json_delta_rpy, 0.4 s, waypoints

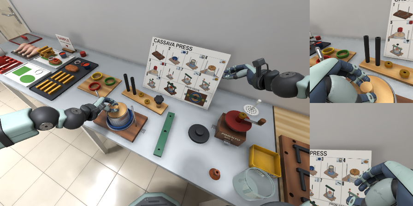R 547 -314 264, 47 66 -58, 81 -59 -1, 21, tips 13 23 104, 18 56 105, 4 55 105, -11 56 102. L 515 157 119, 22 -64 -73, -95 -30 -2, 18, tips 13 -23 105, 20 -53 105, 5 -54 106, -8 -36 47. Base. Head -3 50. Camera 130 -4 605, 64 -3 -77, -5 -100 0

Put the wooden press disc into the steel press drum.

{"right": {"position": {"x": 0.1, "y": -0.1, "z": -0.1}, "thumb": {"thumb_x": 0.0, "thumb_y": 0.1, "thumb_z": 0.0}, "index": {"index_x": 0.0, "index_y": -0.1, "index_z": 0.0}, "middle": {"middle_x": 0.2, "middle_y": 0.3, "middle_z": -0.5}, "ring": {"ring_x": 0.0, "ring_y": 0.2, "ring_z": 0.1}}, "left": {"position": {"x": 0.2, "y": -0.7, "z": -9.9}, "grip": 0.04, "thumb": {"thumb_x": 1.0, "thumb_y": -12.4, "thumb_z": -3.1}, "index": {"index_x": -0.8, "index_y": 5.1, "index_z": -1.4}, "middle": {"middle_x": -0.3, "middle_y": 7.2, "middle_z": -2.5}, "ring": {"ring_x": 0.0, "ring_y": 0.0, "ring_z": -0.1}}}
